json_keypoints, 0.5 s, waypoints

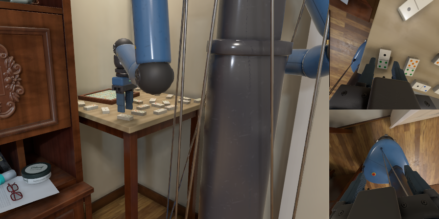R 153 -211 800, 0 0 -100, -76 -65 0, 94. L 296 267 826, 0 0 -100, 80 -60 0, 41. Base. Camera -658 281 1078, 95 -17 -26, -17 -99 2
{"right": {"points": [152.9, -210.8, 919.5, 196.2, -173.8, 799.5, 109.3, -247.6, 799.6]}, "left": {"points": [296.1, 266.8, 945.7, 320.3, 248.3, 825.6, 271.2, 285.1, 825.8]}, "base": [0.0, 0.0, 0.000]}

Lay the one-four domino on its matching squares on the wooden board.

{"right": {"points": [153.0, -210.8, 919.4, 196.3, -173.8, 799.4, 109.4, -247.6, 799.4]}, "left": {"points": [294.9, 267.6, 922.0, 318.2, 251.0, 802.1, 272.8, 284.5, 801.9]}}
